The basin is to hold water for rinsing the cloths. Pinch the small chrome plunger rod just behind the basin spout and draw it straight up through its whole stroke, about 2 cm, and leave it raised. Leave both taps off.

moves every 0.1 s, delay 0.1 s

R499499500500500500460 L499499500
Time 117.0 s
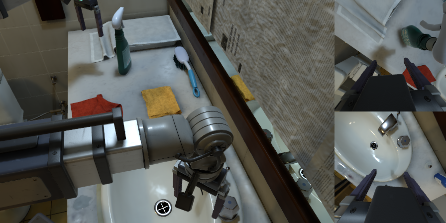C547 R516644317500600500586500448080e492581311 L426644494500600500586500448080e413581473

R502499505502502498460 L499499499502500499500
R505499513504505495460 L498499498505500497500
R508498522506507492500 L498498496507500495500
R512496528508509489466 L497497496510500494500
R514494531509511488500 L496495495512500493500
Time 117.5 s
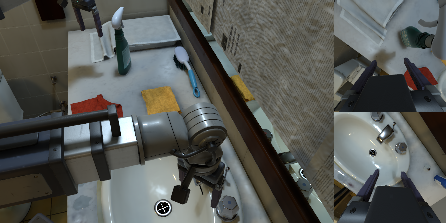C547 R520643326511599508580496440054e489581314 L426643493506599510586500448080e409581465

R515492529509512488500 L496494495512500493500
R515490528509512488500 L496492495511500493500
R515488527510511487500 L496491495511500492500
R515487525510511487500 L496490494512500492500
R515485523510511487500 L496488493512500493500
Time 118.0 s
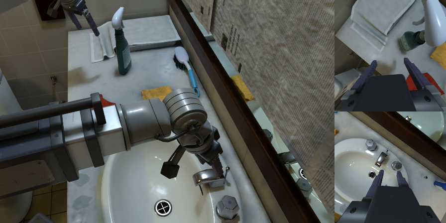C547 R528638341536591519563491423038e482581320 L424639490519593531586500448080e399581449

R515483521510511487500 L496487492512500493500
R514482519509511488500 L495485493511500493500
R513481518509512488500 L494484492511500493500
R513479517509511487500 L494483491512500493500
R512478514509511487500 L494482490512500493500
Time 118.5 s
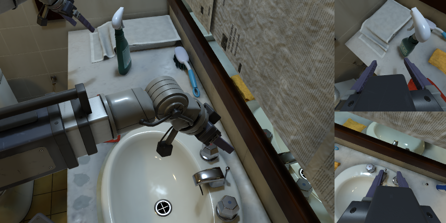C547 R536629351560577523543493410038e476581326 L421632486530581550586500448080e389581433

R511477512510511488500 L493480490511500493500
R509478510509510489500 L494481491510500494500
R506482507506508491500 L495485493508500495500
R503489504504505494500 L497491495505500497500
hold
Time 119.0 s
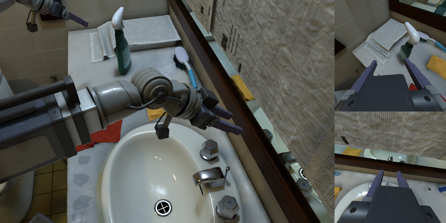C547 R540620356575563522528499404038e472581329 L419624481537569562586500448080e383581422

hold
hold
R500501500 L500501500
R500505500e500506500 L499505500e499506500
R500511500e500512500 L499511500e499512500
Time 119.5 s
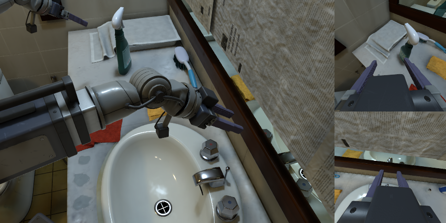C547 R540621356576562522528500404038e471582330 L419625481538568563586500448080e382582421

R500517500e500517500 L500516500e499517500
R500522500e501520500 L500521500e500520501
R499526500e502522500 L500526500e501522502
R499528500e503522501 L500528500e502522504
R500526500e502522500 L500525500e501522502
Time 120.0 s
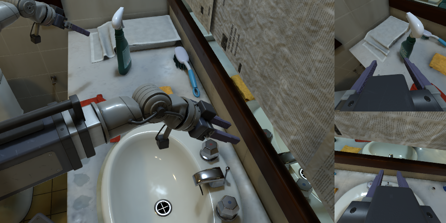C547 R540631356575563522528500404038e471590330 L419635481537569562586500448080e382590421

R500525500e501522500 L499525500e500522501
R499524500e500522500 L499524500e500522501
R499525500e501522500 L500525500e500522501
R500525500e501522500 L500525500e500522501
R500524500e501522500 L500524500e500522500
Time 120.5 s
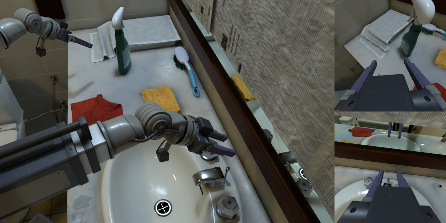C547 R540644356575563521528500404038e472603330 L419648481537570561586500448080e383603421

R500524500e501522500 L499524500e500522500
R499525500e501522500 L499525500e500522501
R499525500e501522500 L500525500e500522501
R500525500e501522500 L500525500e500522501
R500524500e501522500 L500524500e500522500
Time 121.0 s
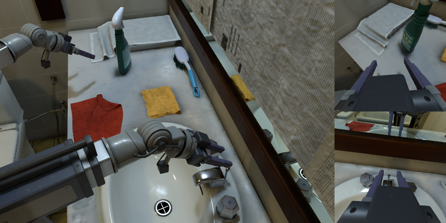C547 R540656356575563521528500404038e472615330 L419660481537570561586500448080e383615421

R500524500e500522500 L499524500e499522500
R499521500e499522500 L500521500e499522499
R500517500e498521499 L500517500e498521498
R500511500e499514499 L500511500501500499500e499514498
hold
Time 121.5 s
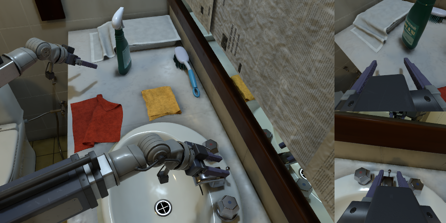C547 R540668356576562522528500404038e471629330 L419672481538568563586500448080e382629421

hold
hold
hold
R505506502499500504500
R510512504498500508500
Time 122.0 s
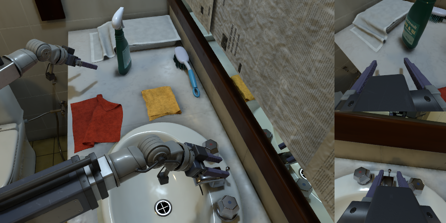C547 R541669356574563522528500404038e473629330 L419672481538568563586500448080e382629421

R512515504497500509500
R511514503497500509500
R508510502498500507500
R505506502499500504500
R502502501
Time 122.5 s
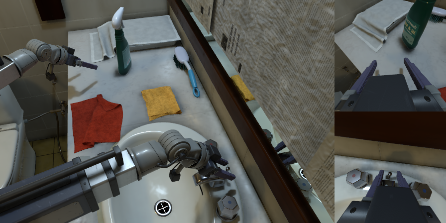C547 R546675358565573519528500404038e483629334 L419672481538568563586500448080e382629421

R500500500500500501500
hold
R500499500500500500462
hold
hold
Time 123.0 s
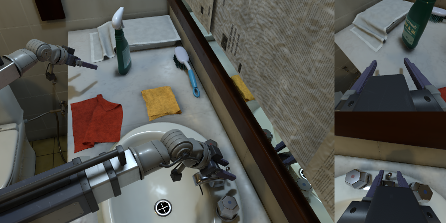C547 R547675357565574519528500404038e484629334 L419672481538568563586500448080e382629421

hold
hold
hold
hold
hold
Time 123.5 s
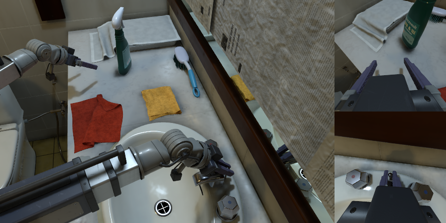C547 R546675358565574519528500404011e484629334 L419672481538568563586500448080e382629421

hold
hold
R500497499500500499500
R500493499501500496500
R500489500502500494500
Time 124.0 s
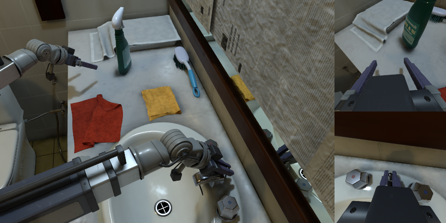C547 R547675358566573519528500404010e484629334 L419672481538568563586500448080e382629421

R500487500502500493500
R500488499502500493500
R500489499502500494500
R499492499501500496500
hold
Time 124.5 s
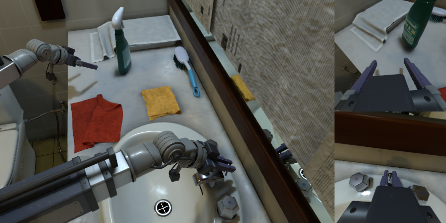C547 R547670358573565521528500404010e479629332 L419672481538568563586500448080e382629421

R499496499
hold
hold
R499496499500500499527
hold
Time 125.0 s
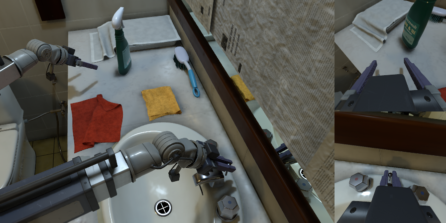C547 R547670358573565521528500404010e479629332 L419672481538568563586500448080e382629421

hold
hold
hold
hold
hold
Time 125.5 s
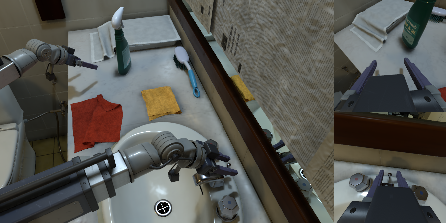C547 R547669358574564521528500404037e479629332 L419672481538568563586500448080e382629421

hold
hold
hold
hold
hold
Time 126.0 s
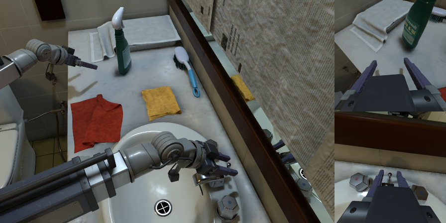C547 R547669358574564521528500404037e479629332 L419672481538568563586500448080e382629421

hold
hold
R500497500 L499497500
R500491500e500492500 L499491500e500492500
R500483500e500484500 L500483500e500484500
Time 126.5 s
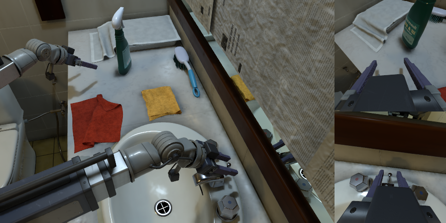C547 R547669358574564521528500404037e479629332 L419671481538568563586500448080e382629421

R499475500e498479500 L500476500e500479499
R499471500e497478499 L500471500e498478497
R499470500e497477499 L500471500e498477497
R500472500e499478500 L499473500e499478498
R500473500e499478500 L500474500e499478499
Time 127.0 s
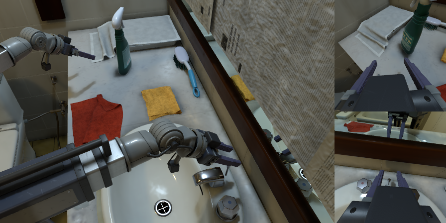C547 R547656358575563522528500404037e478618332 L419659481538567564586500448080e382618420

R500474500e500478500 L500474500e500478499
R500479500e502478501 L500478500e501478501
R500486500e503484501 L499486500e501484502
Re501494500 Le500494501
hold
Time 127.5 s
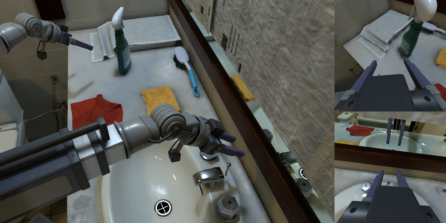C547 R547646358574564521528500404037e479606332 L419649481538568562586500448080e382606421

hold
L500500500
hold
hold
hold
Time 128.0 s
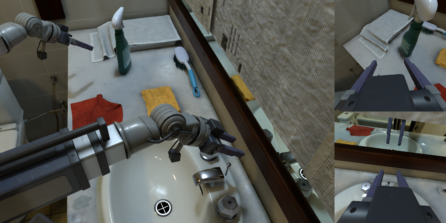C547 R547647358574564521528500404037e479606332 L419649481538568562586500448080e382606421

hold
hold
hold
hold
hold
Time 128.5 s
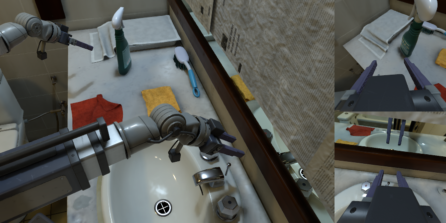C547 R547647358574564521528500404037e479606332 L419649481538568562586500448080e382606421

hold
hold
hold
hold
hold
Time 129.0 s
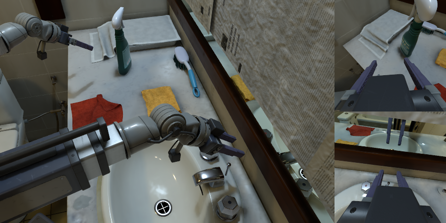C547 R547647358574564521528500404037e479606332 L419649481538568562586500448080e382606421

done
